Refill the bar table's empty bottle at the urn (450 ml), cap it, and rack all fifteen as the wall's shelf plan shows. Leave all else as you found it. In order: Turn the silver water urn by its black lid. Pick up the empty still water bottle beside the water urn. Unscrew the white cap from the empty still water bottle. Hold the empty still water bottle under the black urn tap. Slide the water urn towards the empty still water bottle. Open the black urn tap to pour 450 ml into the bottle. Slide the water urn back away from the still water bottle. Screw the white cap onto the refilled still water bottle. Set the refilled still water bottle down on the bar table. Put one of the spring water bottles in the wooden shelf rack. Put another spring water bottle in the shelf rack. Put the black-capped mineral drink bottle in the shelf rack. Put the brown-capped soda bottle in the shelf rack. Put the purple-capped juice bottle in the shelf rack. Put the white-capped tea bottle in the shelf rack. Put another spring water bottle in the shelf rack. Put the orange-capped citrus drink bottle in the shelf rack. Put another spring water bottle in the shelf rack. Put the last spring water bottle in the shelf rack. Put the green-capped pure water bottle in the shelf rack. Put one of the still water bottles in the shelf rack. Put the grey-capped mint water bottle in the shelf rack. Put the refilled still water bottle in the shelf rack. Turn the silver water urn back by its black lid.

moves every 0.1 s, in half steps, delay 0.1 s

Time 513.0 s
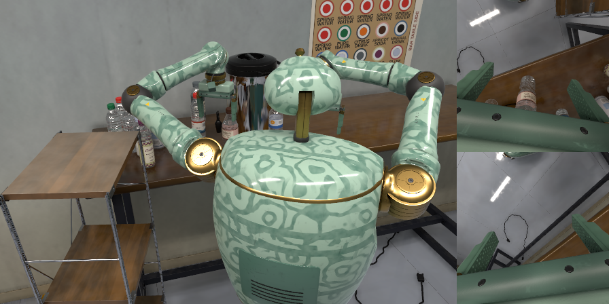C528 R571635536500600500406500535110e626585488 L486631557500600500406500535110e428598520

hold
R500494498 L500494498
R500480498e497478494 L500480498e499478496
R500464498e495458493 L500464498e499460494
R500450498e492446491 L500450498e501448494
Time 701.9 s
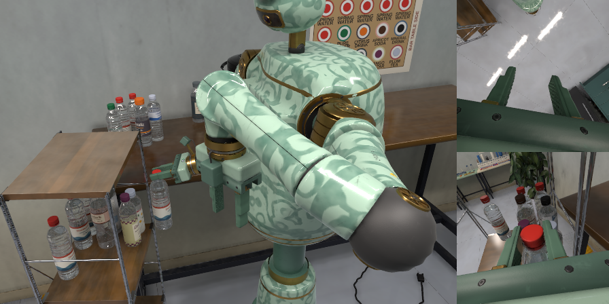C528 R430665514403524507507500600029e499637574 L496605384500600499567499426050e542570332

R474532393498514500500e483574371
R456522416498510500500e473544397
R436514446500506500500e462518427
R415506478e448496458
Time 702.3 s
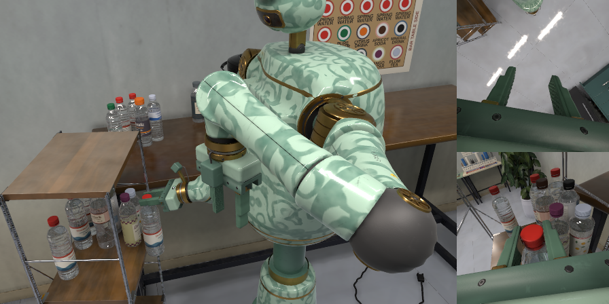C528 R422672494405524518518500598029e494648551 L496605384500600500567499426050e542570332

R401502500498500500500e441482477
R392498510e437474486
R394496511
R413494510
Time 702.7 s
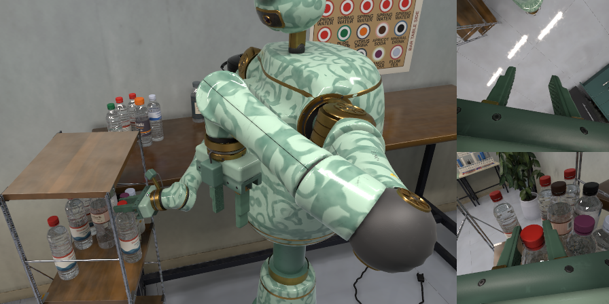C528 R404673493405524518519500598029e484645547 L496605384500600499567499426050e542570332

R435494511500500500500
R465496508
hold
hold
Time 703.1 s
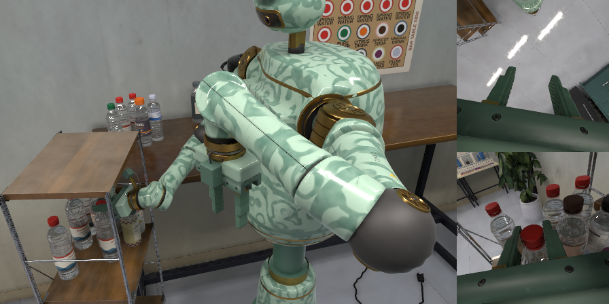C528 R389673494405525518519500598029e477641544 L496605384500600500567499426050e542570332

R502496502500500502500
R500496502
hold
hold
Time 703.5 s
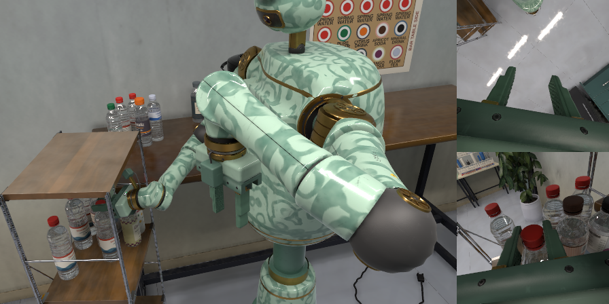C528 R389673494405524518519500598029e477641545 L496605384500600500567500426050e542570332

hold
R472498501
R437498500
R409496501
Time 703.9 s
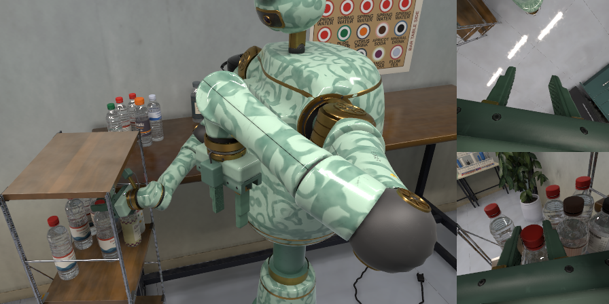C528 R385673494405524519519500598029e473639542 L496605384500600500567500426050e542570332

R397500505
R398498507
R412500507
R444506505
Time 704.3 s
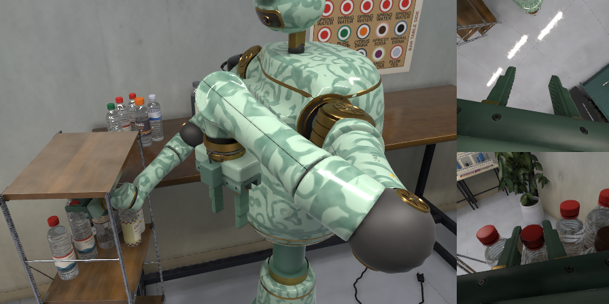C528 R366674495405524519519500598029e465634533 L496605384500600500567499426050e542570332

R476512502
R494510501
hold
hold
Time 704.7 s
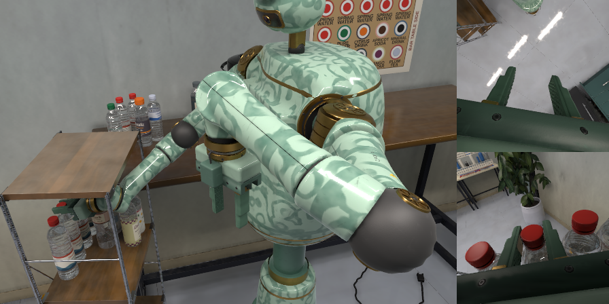C528 R358675495405524518519500598029e461630526 L496605384500600500567500426050e542570332

hold
R500504500500500500515
hold
hold
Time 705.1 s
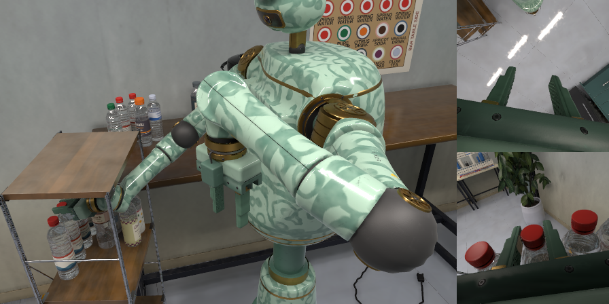C528 R358676495405524518519500598044e462630525 L496605384500600500567500426050e542570332

hold
R506498501
R530492495
R557486491
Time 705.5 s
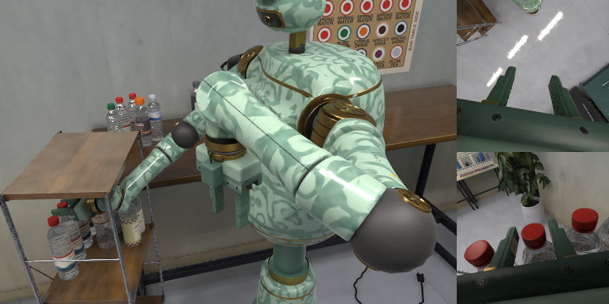C528 R359676495405524518519500598044e463632528 L496605384500600500567500426050e542570332

R586482492501500504500e536530561
R607486494501500508503e549536561
R619490498502502512500e559540553
R622492504502502514500
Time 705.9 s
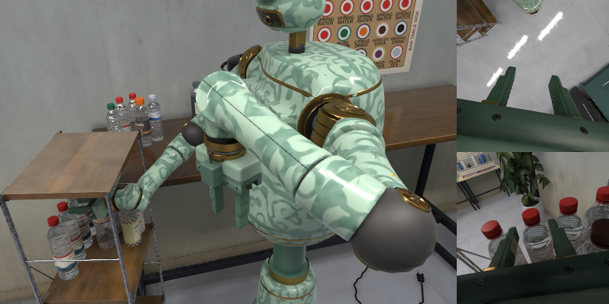C528 R375673493404522518518500598048e469637538 L496605384500600500567500426050e542570332

R616488517502500514500
R609482535502500512500
R596474555502498510500
R585466573501496508503
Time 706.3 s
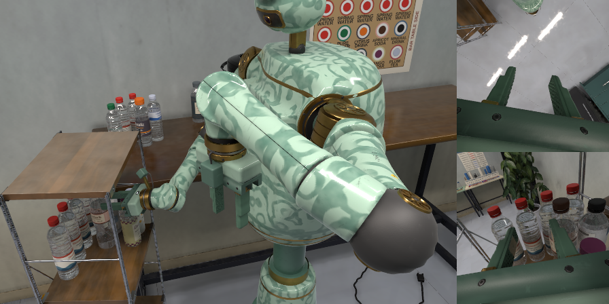C528 R400671497403514518518500598047e483643550 L496605384500600500567500426050e542570332

R576460589503494506500
R571458598501494506500e541442613
R566456603501494504500
R562456603501494504500
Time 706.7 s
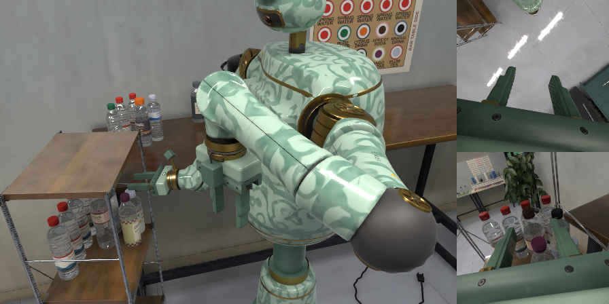C528 R419662517401510513513500599050e495632578 L496605384500600500567500426050e542570332

R552458605501496504500
R540460607500498502500
R524462610500500500500
R510466612500504498503
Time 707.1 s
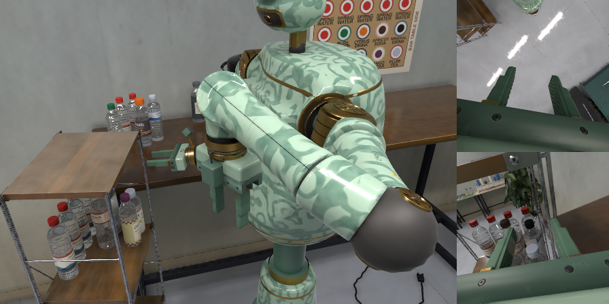C528 R429654539401509509509500600050e500609596 L496605384500600500567500426050e542570332

R493470615499508496500
R481474617499510494500
R467478621498514490500
R456478623498516490500
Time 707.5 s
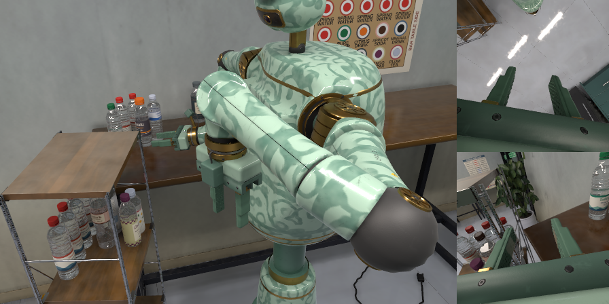C528 R427648563402514514514501599053e498585602 L496605384500600500567500426050e542570332

R450478624498516490500
R450480626498518488500
R454478625498520490500
R458476627499522492503
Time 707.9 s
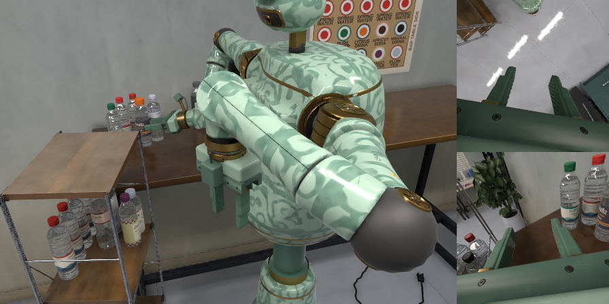C528 R416644589405522524525501597053e495569601 L496605384500600500567500426050e542570332

R467474631499526494500
R473472632499530496500
R481470629502534500500
R487470620502534502500
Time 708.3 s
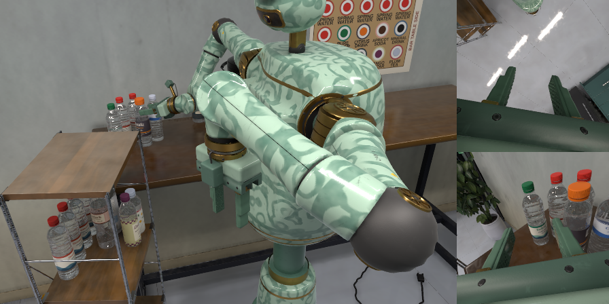C528 R409639615412525541543500590056e495564600 L496605384500600500567500426050e542570332

R494476596500528502500
R496482572500520500503
R498490539500512500500
R500496514
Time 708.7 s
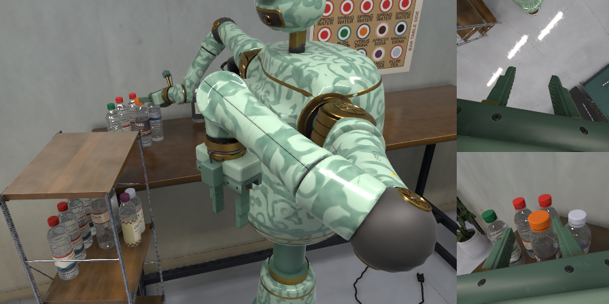C528 R407635634421524556558500582059e495565600 L496605384500600500567500426050e542570332

hold
hold
hold
hold
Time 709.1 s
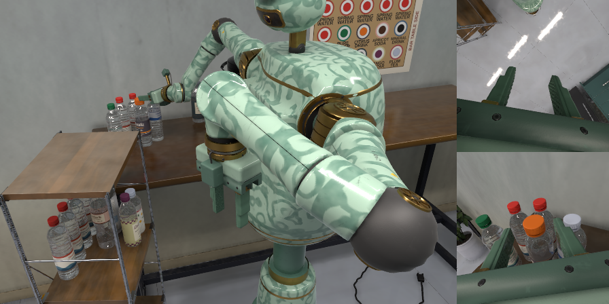C528 R407635634421524557559500581059e495565600 L496605384500600500567500426050e542570332

R485510509
R471522519500500500497
R462530527
R456528530
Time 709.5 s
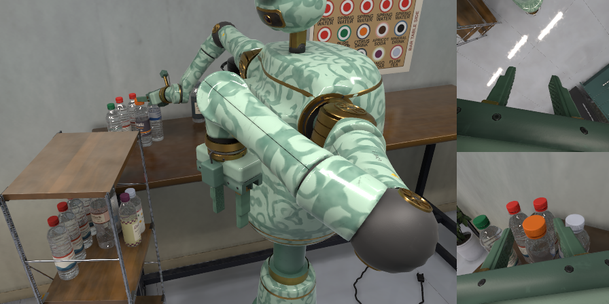C528 R403638637421524557559500581056e495574601 L496605384500600500567500426050e542570332

R462522529
R471514523
R484506511
hold
